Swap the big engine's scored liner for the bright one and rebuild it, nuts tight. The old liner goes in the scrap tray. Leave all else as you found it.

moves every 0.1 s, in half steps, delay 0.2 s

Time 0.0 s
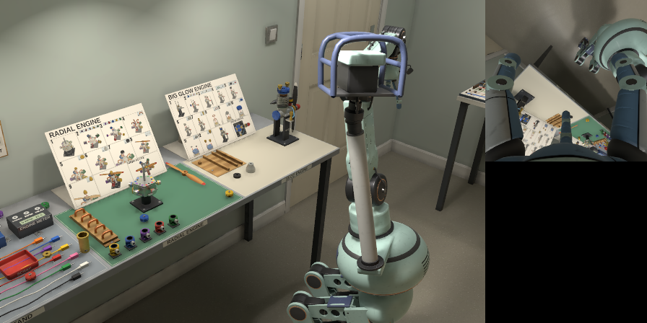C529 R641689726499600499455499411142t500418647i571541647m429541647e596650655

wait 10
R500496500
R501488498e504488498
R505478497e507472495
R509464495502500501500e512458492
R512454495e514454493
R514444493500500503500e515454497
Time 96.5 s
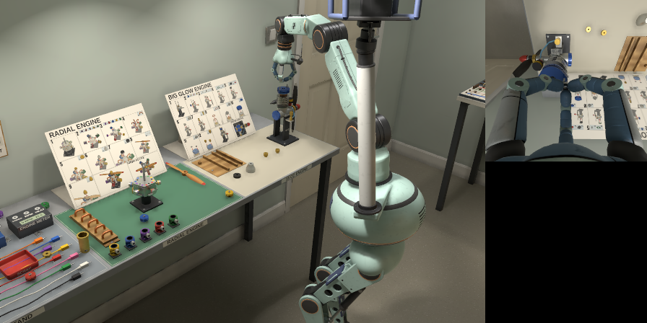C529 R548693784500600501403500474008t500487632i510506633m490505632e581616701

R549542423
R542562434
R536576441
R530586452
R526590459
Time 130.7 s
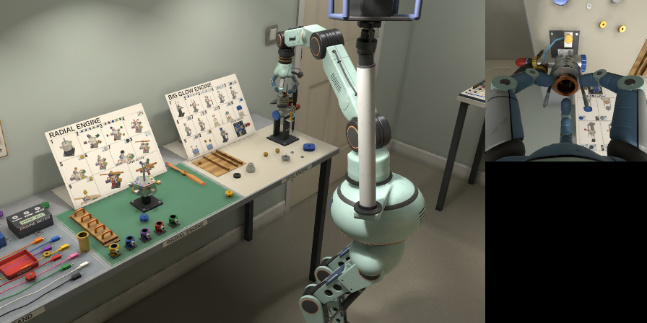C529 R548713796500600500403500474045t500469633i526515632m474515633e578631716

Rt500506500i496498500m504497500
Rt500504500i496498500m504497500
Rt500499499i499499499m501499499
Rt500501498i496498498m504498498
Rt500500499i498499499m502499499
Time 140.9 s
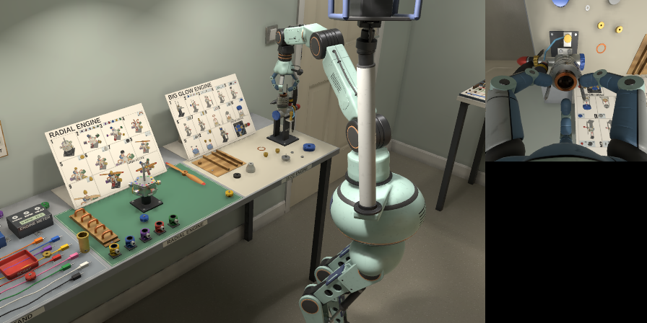C529 R548712796500600500403500474046t500469633i526516633m473515633e578631716

hold
hold
hold
Rt500507500i496497500m505498500
Rt500509500
Rt500506500i495497500m505497500
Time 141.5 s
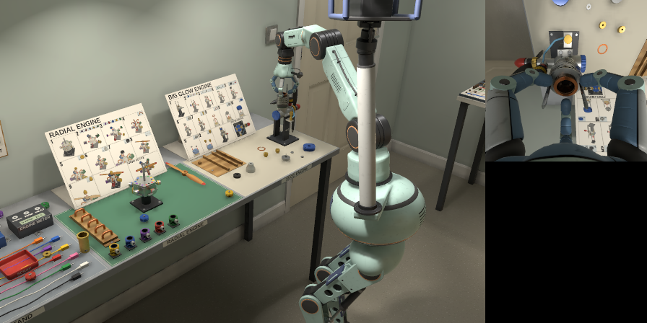C529 R548713796500600500403500474044t500470633i526515633m474515633e578631716

Rt500503500i495497500m505497500
Rt500500499i498499499m502499499
Rt500502497i497498497m503498497
hold
Rt500504498i497498498m503498498
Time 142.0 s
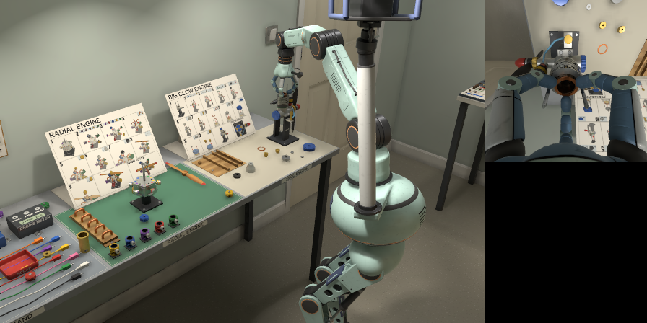C529 R548713796500600500403500474032t500475633i521512632m479512632e578631716

Ri497498499m503498499
Rt500504499
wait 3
R500496500
R500490500
R500484500
R500480500
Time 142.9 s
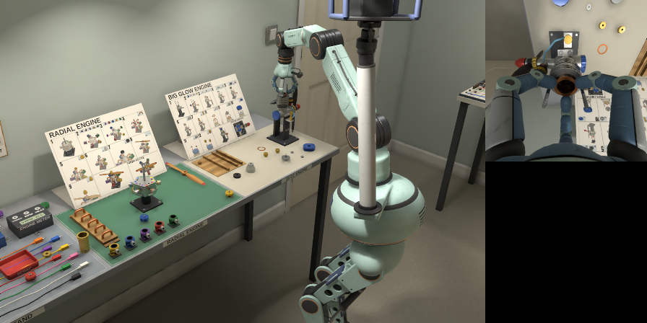C529 R548712796500600500403500474032t500476632i521512632m479512632e578631716

R500476500
R500472500
R500474500
R500478500
R500484500
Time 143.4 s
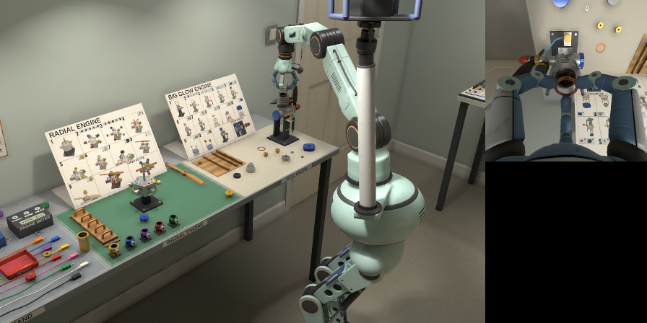C529 R548706796500600500403500474032t500476632i521512632m479512632e578630715

R500490500
R500496500
hold
hold
R500482500
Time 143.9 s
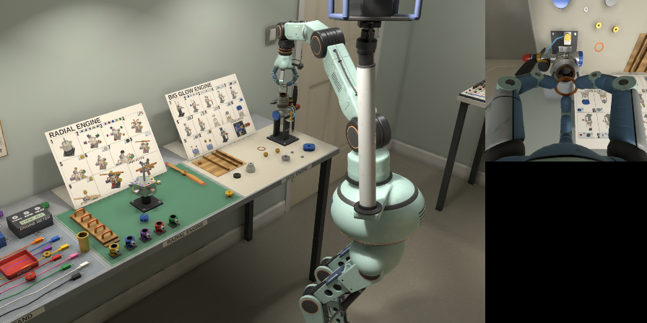C529 R548703796500600500403500474032t500476632i521512632m479512632e578629715

R497462497
R481448479
R462450458
R444468440
R434494426
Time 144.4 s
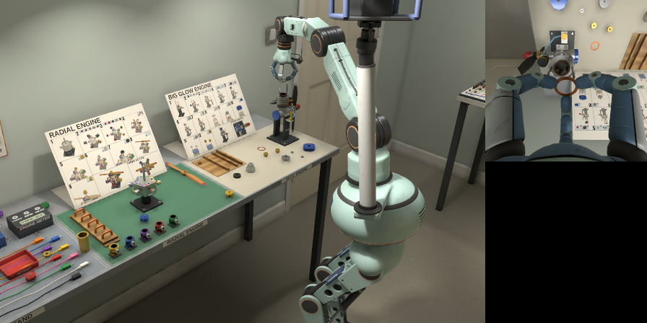C529 R544694791500600500403500474032t500476632i521512632m479512632e578626711

R432520425
R437542432
R444564442
R452578449499500502500
R459586458
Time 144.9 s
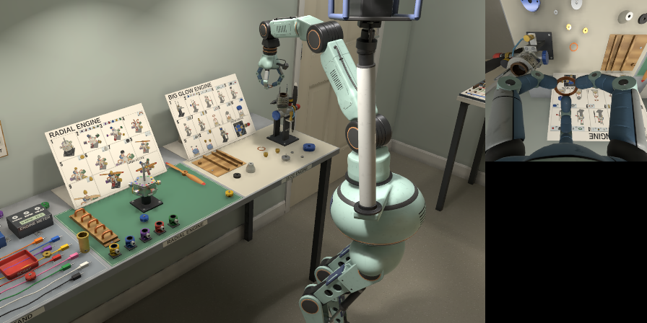C529 R527701773501600500403501474031t500476632i521512632m479512632e572620700

R464592462i497497498
R467594465
R470596467
R473598473
R477602475
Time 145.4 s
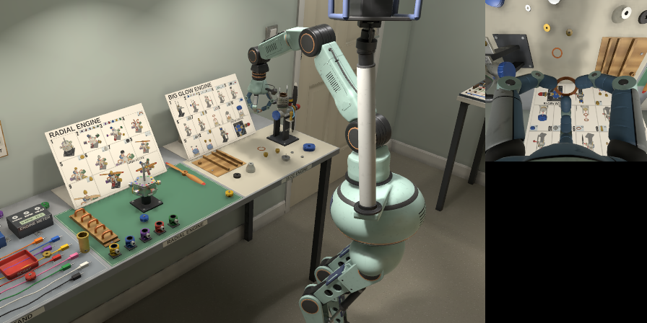C529 R517726762500600500403500474031t500476632i521511632m479512632e565624700

R480604480
R486602486
R491598489
R492592494
R497576497
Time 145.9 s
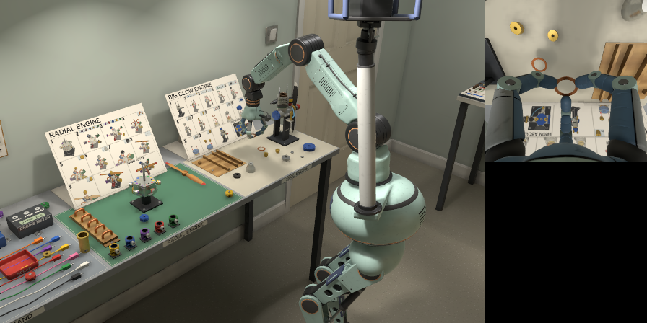C529 R513753757501600500403500474031t500476632i521511632m479512632e556636705

R500562500
R500544500
R500530500
R500518500
R500510500
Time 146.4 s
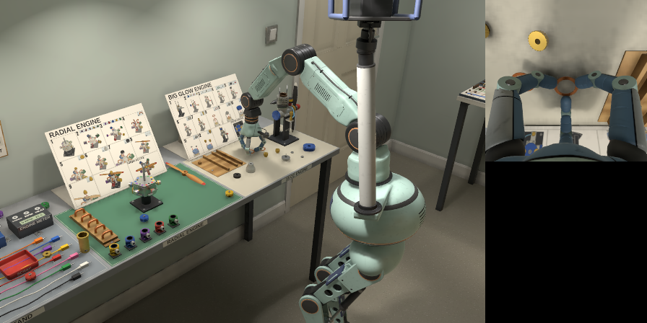C529 R512769757500600500403500474031t500476632i521511632m479512632e552645709

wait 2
Rt500502499i498498499m502498499
Rt500501500i499499500m501499500
Rt500499500i501501500m499501500
Rt500496500i503502500m497502500
Rt500494500i505503500m495503500
Rt500493500i505503500m495503500
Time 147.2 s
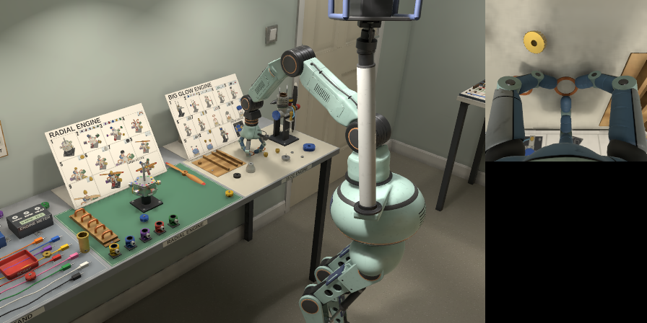C529 R512770757500600500403500474032t500476632i521512632m479512632e552645710

Rt500494501i504503501
Rt500495501i503503501m497502501
Ri503502501m499501501
R500502500i503502501
hold
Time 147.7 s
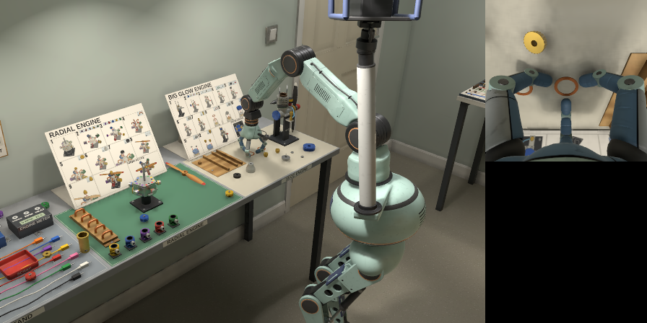C529 R512770757500600500403500474047t500467632i527515632m474515632e552645710

Rt500500501
hold
R500500500i501501501
R500486500t500503500i497498499m503498499
R500464500t500504499i494497498m505497498
R500434500
R502412501i500500501m499500501
R505398504t500499500i500499500m500499500
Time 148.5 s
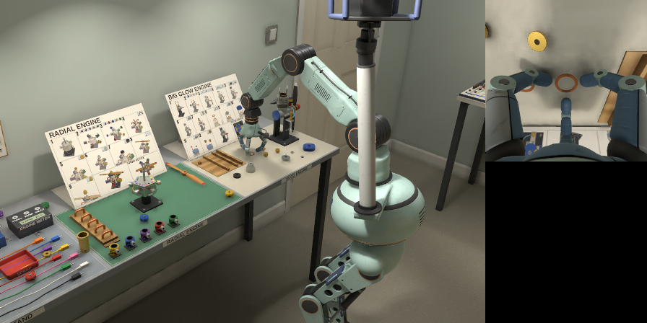C529 R512764757500600500403500474041t500470632i525514631m477514632e554640708

R509396508t500500501i502501501m497501501
R514396514
R513420513i501501501
R506464508
hold
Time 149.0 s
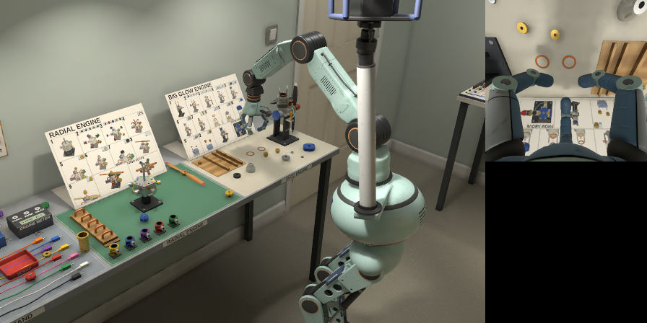C529 R514738759500600500403500474042t500471633i525514632m475514632e562627701

hold
hold
R503488500
R507472504
R516442516
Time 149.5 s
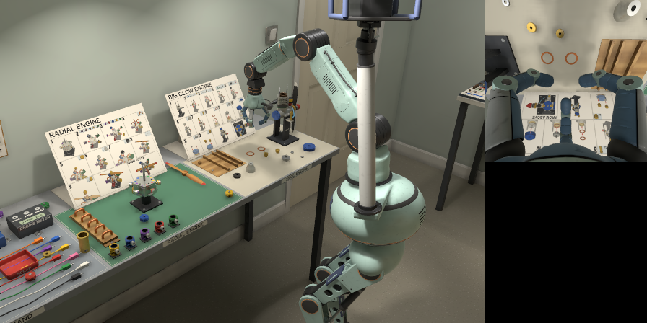C529 R515735760500600500403500474042t500471633i525515633m475514632e562627701

R523416525
R530404530
R533404533
R534408537
R538412542
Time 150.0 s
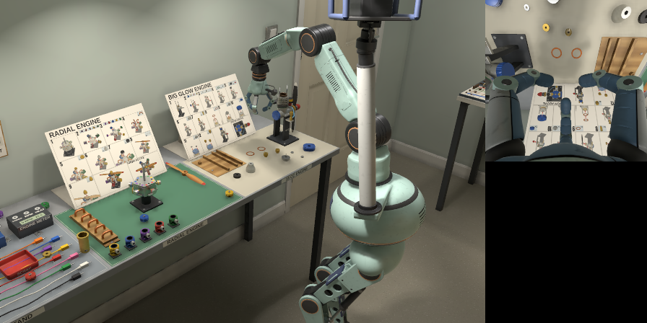C529 R520716765500600500403500474042t500471633i525515633m475514632e569621699

R545420549
R553430555
R560452566
R566474574
R566508574
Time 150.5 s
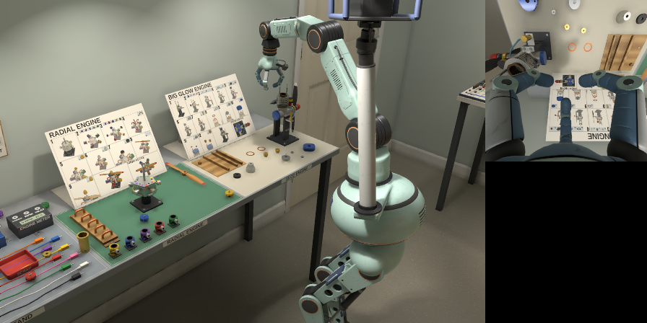C529 R532694778500600500403500474042t500471633i525515633m475514632e575621704

R558538564
R542564546
R525576529
R510572513
R505562504
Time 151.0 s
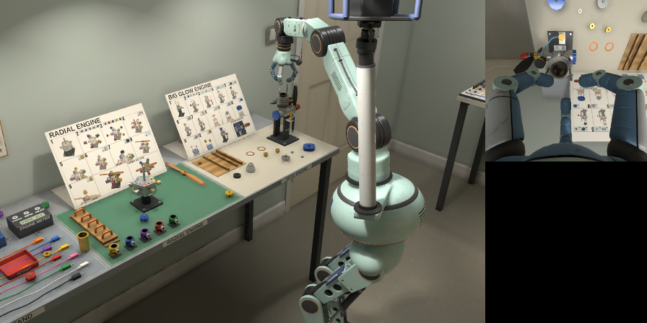C529 R547702794500600499403499474042t500471633i525515633m475514632e578629715

R502544501
R500528500
R500514500
hold
hold
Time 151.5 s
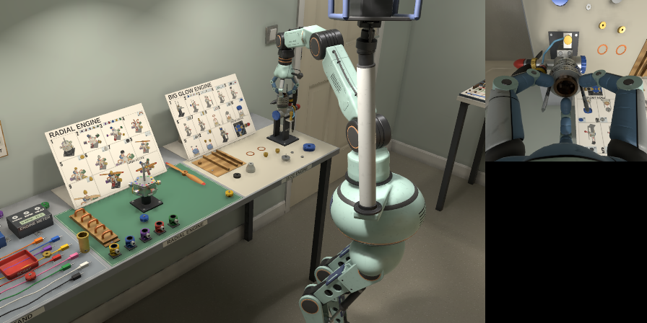C529 R548715795500600499403500474042t500471633i525515632m475514632e578631716

Rt500506500i496497500m504498500
hold
Ri496498500m504498500
Rt500498500i500500501m501500500
Rt500502498i495497497m505497497
Rt500507496i490494494m511494494
Rt500511494i486492491m514492491
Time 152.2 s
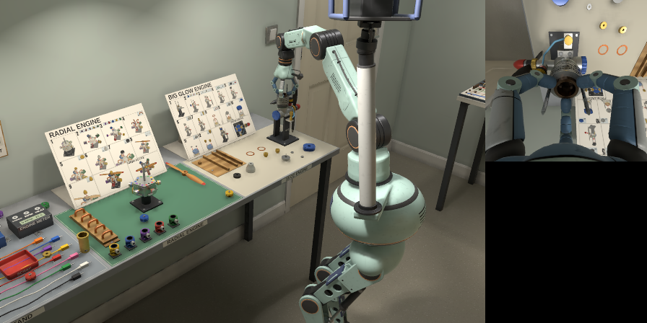C529 R548715796500600500403500474036t500474633i522513632m477513633e578631716

Rt500510495i487493492
Rm512493493
Ri488493493
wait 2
R498498499
R498494499
R500488500
